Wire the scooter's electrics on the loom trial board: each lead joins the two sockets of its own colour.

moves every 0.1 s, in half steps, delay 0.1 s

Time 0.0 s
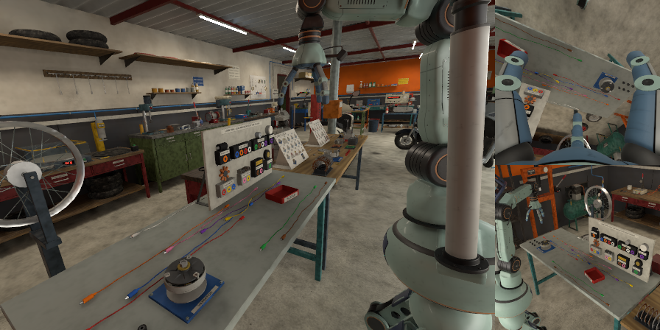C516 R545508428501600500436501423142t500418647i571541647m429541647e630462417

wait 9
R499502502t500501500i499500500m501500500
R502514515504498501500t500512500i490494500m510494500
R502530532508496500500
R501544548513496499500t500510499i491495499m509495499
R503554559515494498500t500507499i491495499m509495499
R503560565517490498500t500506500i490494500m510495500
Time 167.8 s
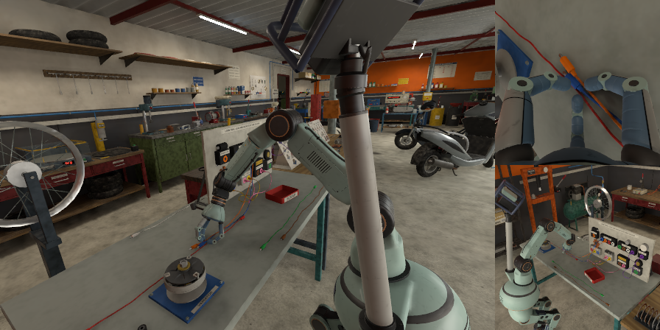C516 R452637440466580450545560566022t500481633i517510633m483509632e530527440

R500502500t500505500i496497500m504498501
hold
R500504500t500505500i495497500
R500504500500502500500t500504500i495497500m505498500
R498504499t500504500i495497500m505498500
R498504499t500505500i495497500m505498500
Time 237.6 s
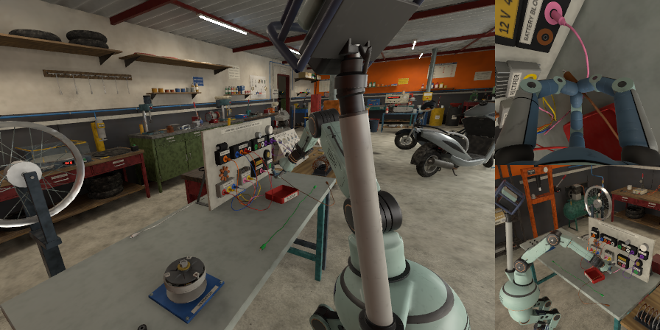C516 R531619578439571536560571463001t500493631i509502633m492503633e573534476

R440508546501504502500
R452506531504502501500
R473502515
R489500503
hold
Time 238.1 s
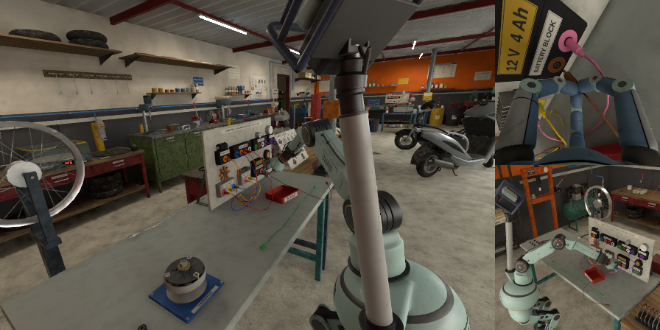C516 R523620584439570538559572463001t500493631i509502633m492503633e569541480

hold
hold
hold
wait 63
R498498501
R495498505
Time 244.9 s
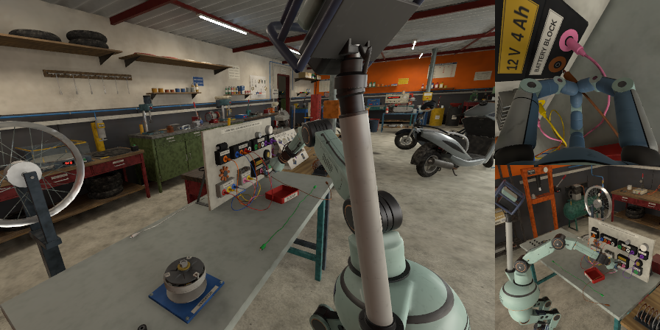C516 R522620584439569538559572463001t500493631i509502633m492503633e569541480

R492498506
R492500508
R490500508
R490500506
R490498506
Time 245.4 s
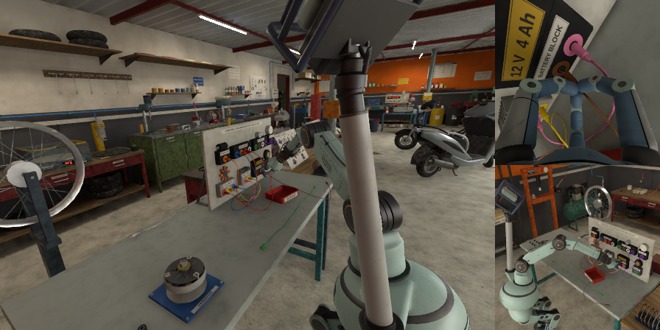C516 R520620586439570538559572463001t500493631i509502633m492503633e568543481

R490500506
R490500506t500505497
R488500507
R485500508t500505497i486494490
R483500508
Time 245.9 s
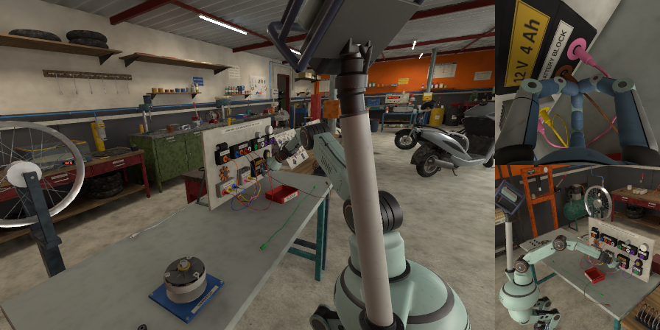C516 R519620587439570538559572463001t500494630i509504633m492504633e568545482

R481500509
R478500511
R478502511
R478502511
R474502514
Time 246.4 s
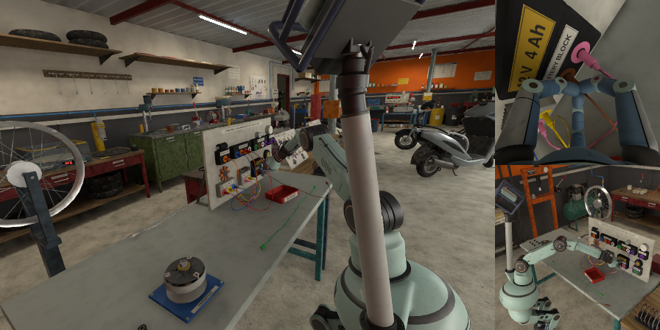C516 R517619588439570538559572463001t500495629i509506633m491506632e567547483

R471504515
R469504516
R496506501500500500500
hold
hold
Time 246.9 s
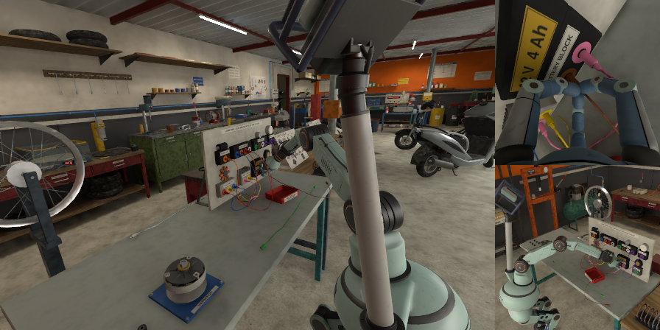C516 R517619588439570538559571463001t500495629i509505633m491506633e567546483

hold
hold
hold
R498504499
R504504495
R504502495
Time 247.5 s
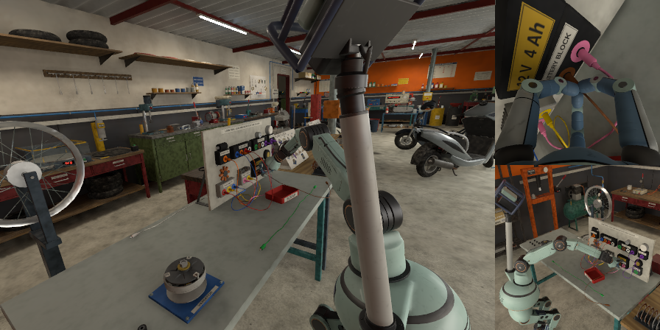C516 R518620587439570538559572463001t500493630i509503634m492504633e567545482

Rt500504498i488495491m511494492
Rt500503499i489496493m510496493
Rt500503498
Ri489496492
Rt500504497m511495492
Ri488496491
Rt500501499i493498494m507498494
R500500500t500494501i501503497m498503497
R502500499t500489502i507507499m493506499
R507496496t500489502i508507499m492507500
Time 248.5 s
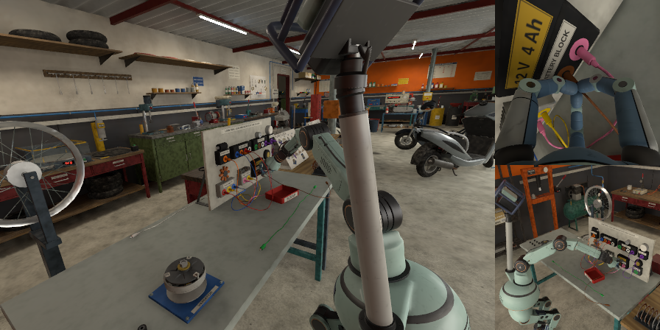C516 R518620587439570538559572463012t500485632i512507632m488507632e567545482

R515494490
R525492484m497502500
R544486475498500499500i501501501
R561482467498502499500
R576482465496508499500
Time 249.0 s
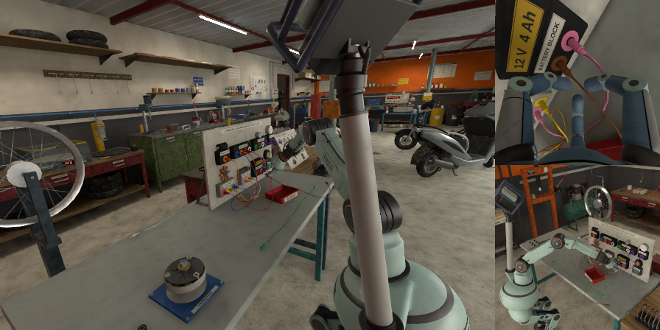C516 R528617581440570538559571462022t500481633i516510633m484510632e571537478

R589482464495514496500
R593486469493518496500
R594490476491524495500
R595494480489530493500
R593496484491532494500
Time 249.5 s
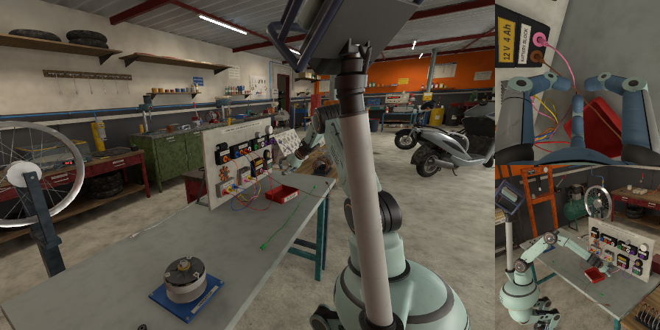C516 R553613574451575545552566446022t500481633i516510633m484510632e578525469

R592496488491532494500
R589498491491532494500
R587500493493534494500
R585502494495536496500
R582504495497534497500
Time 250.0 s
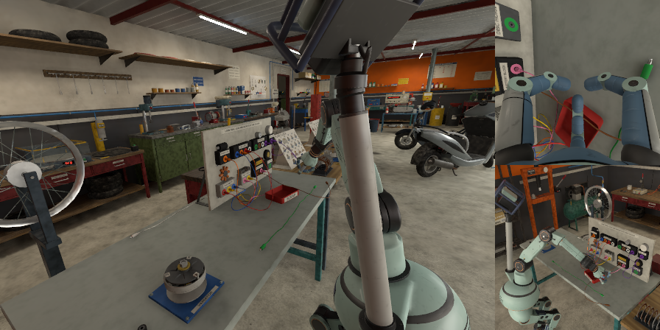C516 R579613572470580552534560428022t500481633i516510633m484510632e583520464

R583506498497534495500
R585506498497536495500
R583508498499536498500
R585514498501534498500
R585520500502534499500
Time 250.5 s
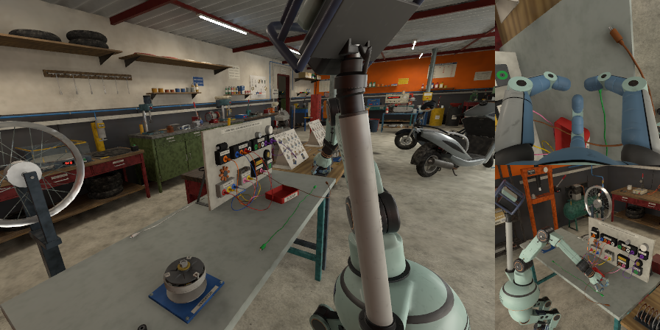C516 R603615571490581558510559420022t500481633i516510633m484510632e587519464

R580532503502532499500
R569542504503528497500
R542546507503518497500
R517546507501508498500
R503530505
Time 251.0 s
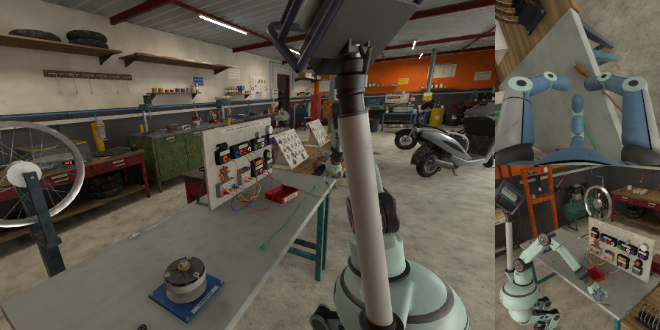C516 R618626573503580560495560420022t500481633i516510633m484510632e591524469

hold
hold
hold
R499512510
R499526520
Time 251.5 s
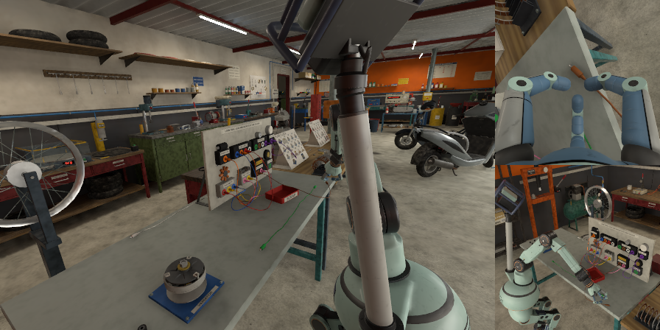C516 R618628574503580560495560420022t500481633i516510633m484510632e591526470

R498532524
R499530520501502498500
R499526512
R499522504
R499516502
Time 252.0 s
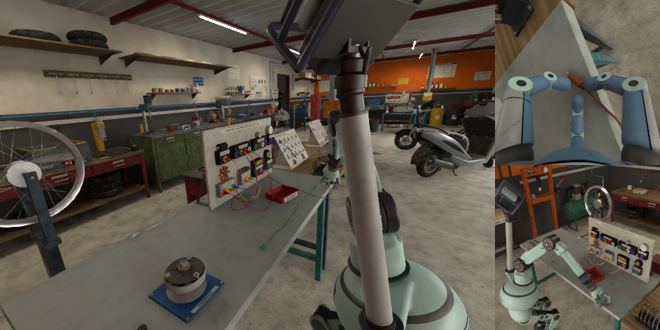C516 R617636578504580560495560420022t500481633i516510633m484510632e592532475

R500512500
R500506500
hold
Rm500501501
hold
Rt500505500i496497500m504499501
R500504500
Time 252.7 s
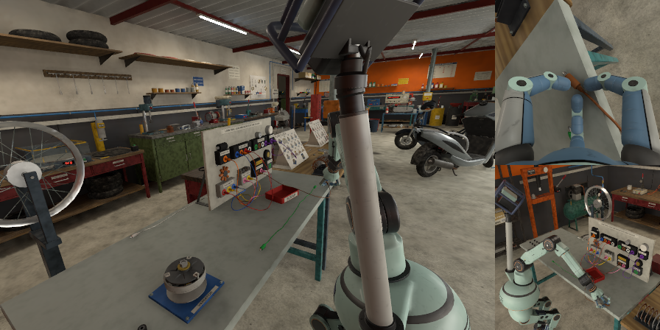C516 R617637578504580560495560420018t500483633i515508633m485508633e592532476

Rt500505500i495497500m504498500
R499504502t500504500i495497500m505498500
R499504502500498500500t500504500i495498500m505499500
R500504500t500505500i495497500m505499500
R502506501t500499500i499500499m505499500
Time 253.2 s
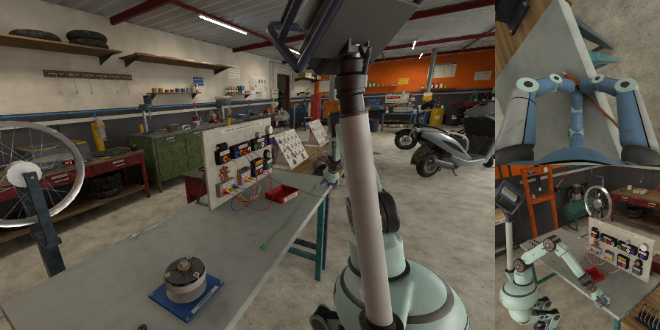C516 R617638578504580560495560420006t500488633i509505634m490505633e592532476

Rt500500499i498499498m501500499
Rt500503498i495497496m505498496
Rt500504498i494497496
R499504502t500505498m506498496
R499502502i493497495m507497495
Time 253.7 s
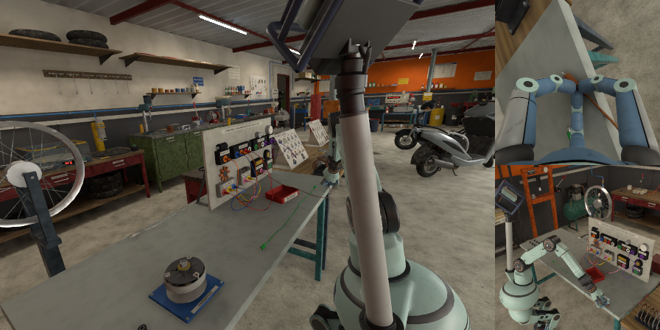C516 R617638578503580560495560420005t500489631i509505633m491504633e592533476

R499496502i492496494m508497494
R500486500i491495493m509496493
R500476500t500503498
R500468500t500503499i491497494m508497495
R500466500
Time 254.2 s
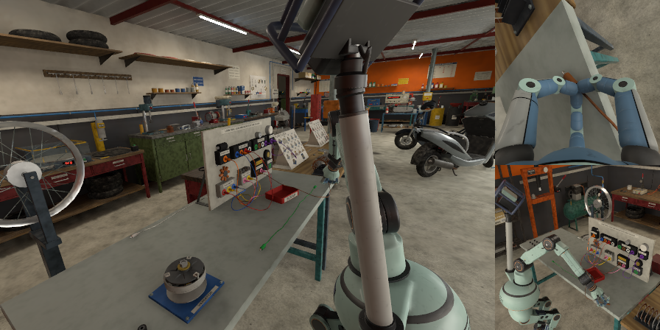C516 R617633578504580560495560420002t500492630i509503632m491503632e592530474

R500476500
hold
hold
hold
hold
R496478499
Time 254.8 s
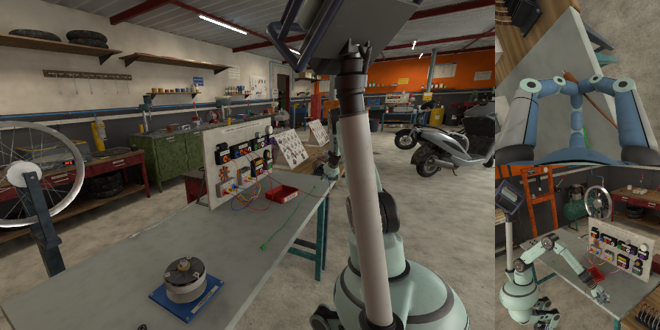C516 R617630578504580560495560420001t500493630i509503633m491504632e592529473

R487454501500496500500
R466438501500486500500
R445436504500478500500
R428434505501472498500
R420438505501470498500
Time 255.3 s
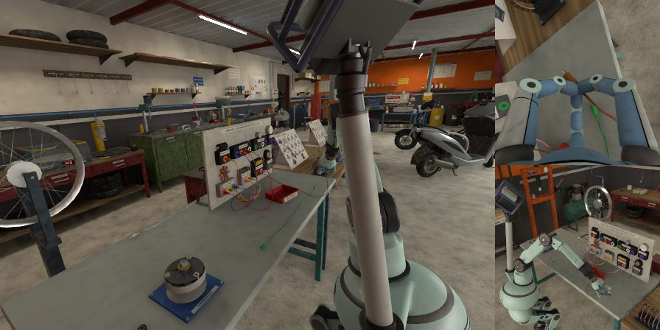C516 R603613579494580560510561421001t500493630i509503633m491504632e588523467

R417444507502468499500
R415446508502466499500
R415448506505464497500i490496494m509496494
R414448505507464498500m508497494
R414452505506464500500
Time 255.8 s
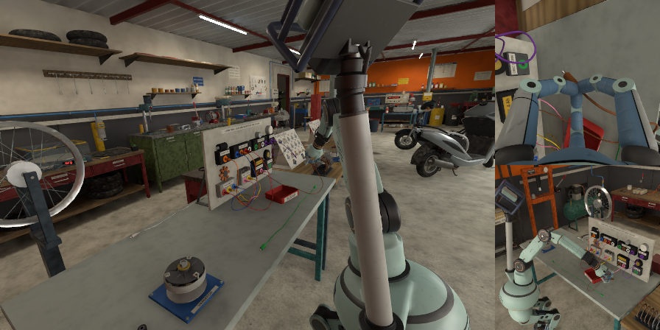C516 R582600580478578559533563430001t500493630i508503633m491503633e582519463

R417454508506466500500t500503498i490496493m509496494
R417454508509466498500t500504498i489495492m510496493
R415456508509464498500t500503498i490496493m509497494
R414456510511464499500t500503499
R412458511511466499500t500504498i489496492m510496493
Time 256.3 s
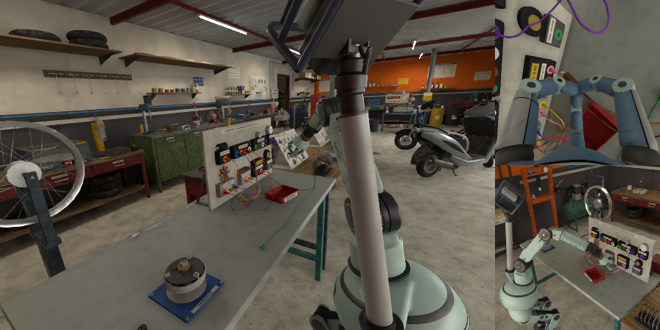C516 R558587583460574554555567450001t500493630i508503633m491503633e578520464

R411460513511468499500t500503498i490496493
R408462517513468499500m509497494
R413470522513472499500m510496493
R418478525510476501500t500504498i489495492
R433490525506486502500t500505497i487495491m512495492
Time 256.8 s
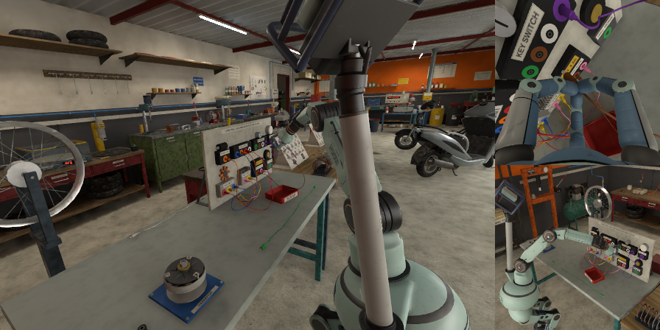C516 R532578588447569548567570474001t500493631i508503633m491503633e573527470

R454500525m512495491
R475502514502500501500t500503498i490496493m509497493
R493502504
R500498500
hold
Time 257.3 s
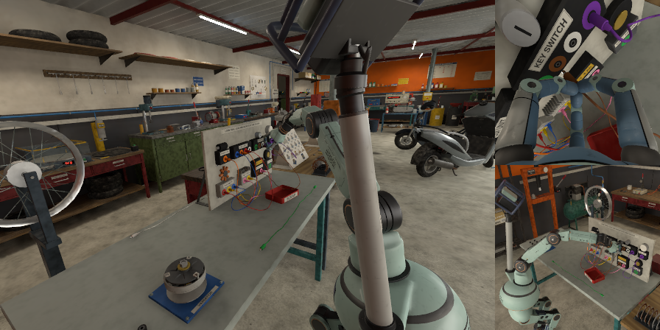C516 R527578591446569549567570476001t500493631i508503633m491503633e571531473

hold
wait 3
R498500501
R495500505
R490500506501502502500
R490500506
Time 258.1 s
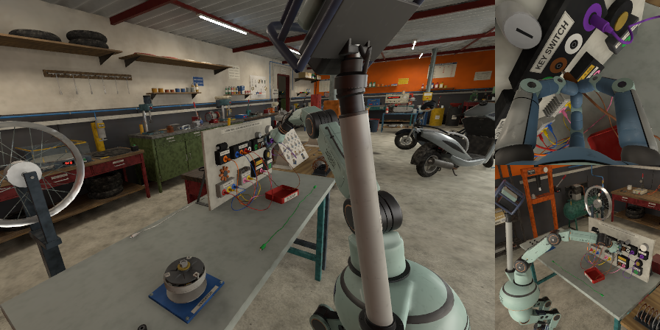C516 R526578592446568550566571475001t500493631i508503633m491503633e571532474

R492500506500502500500
R492502506
R490502508
R490500506
R490498506
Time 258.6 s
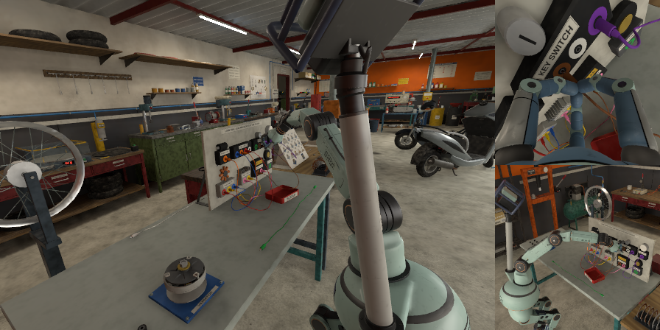C516 R524578593446568550566571475001t500493631i508503633m491503633e570534475

R490498506
R488500507t500504498i488495492m511495493
R485502508t500505497i487494491m512495492
R483502508i487494490m512494491
R483500510
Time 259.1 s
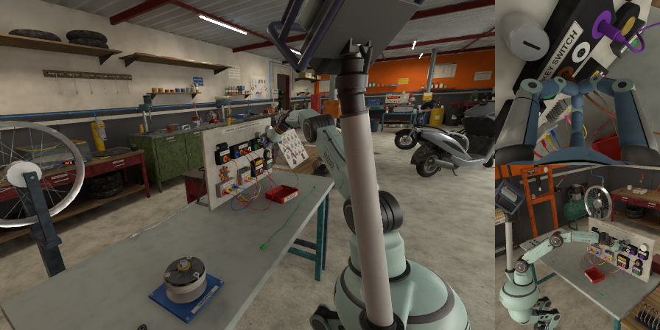C516 R522577595447568550566571475001t500494630i508504633m491505633e569537477

R480502511
R480504511
R478504513
R475504516
R471506517
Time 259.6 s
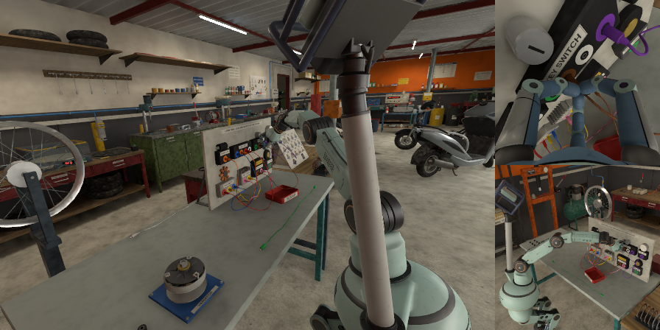C516 R521577595447568550566570474002t500496629i508507632m490508632e569539479

R468508518
R495506505500500500500
R495508503
hold
hold
